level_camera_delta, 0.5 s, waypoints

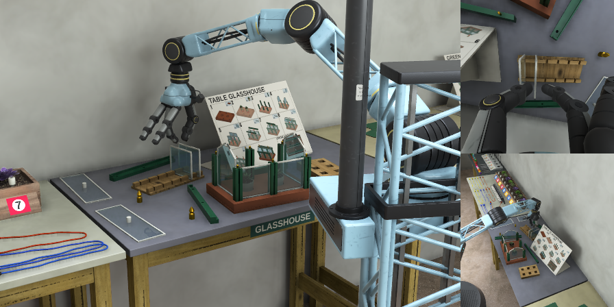R -166 643 2189, -2 100 -2, -70 -3 -71, 17, tips 0 -21 176, 30 125 157, 0 19 178, -30 125 156. Base. Camera 792, 0 31 95, 100 1 0

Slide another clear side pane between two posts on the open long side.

R499540500500499500499t500500500i500500500r500500500
